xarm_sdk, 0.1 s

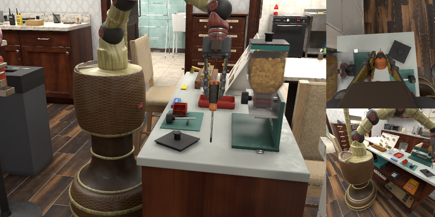R 760 -424 937, 12 -38 -92, -96 -29 0, 31. Base. Camera 1109 -1416 1241, -45 83 -33, 88 48 0
arm.set_servo_cartesian([759.6, -423.6, 937.3, -179.7, -23.7, -73.2])
arm.set_gripper_position(197)
base.move(0.0, 0.0, 0.0)

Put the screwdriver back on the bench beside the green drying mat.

arm.set_servo_cartesian([759.9, -422.5, 923.1, -179.7, -23.9, -73.0])
arm.set_gripper_position(2)
base.move(0.1, 0.0, 0.0)
